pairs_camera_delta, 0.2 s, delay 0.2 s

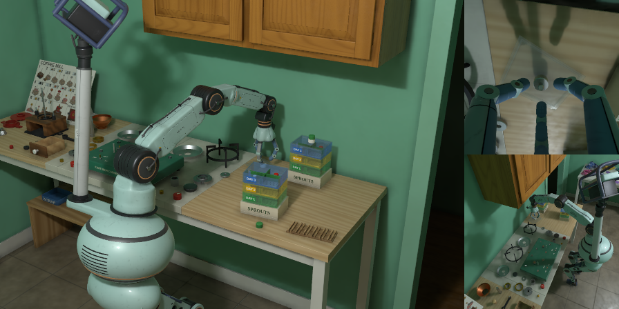R 138 14 2582, 0 91 41, 55 34 -76, 42, tips 0 -29 146, 25 15 147, -25 14 147. Base. Camera 1116, 0 -91 -41

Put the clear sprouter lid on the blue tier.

position x=-1 y=+19 z=+9 rotation rx=+0.0 ry=+0.6 rz=+0.3 grip=-10 thumb thumb_x=+0 thumb_y=+5 thumb_z=+0 index index_x=-4 index_y=-2 index_z=+0 middle middle_x=+5 middle_y=-3 middle_z=+0 | base forward=+0 left=+0 turn_left=+0.0
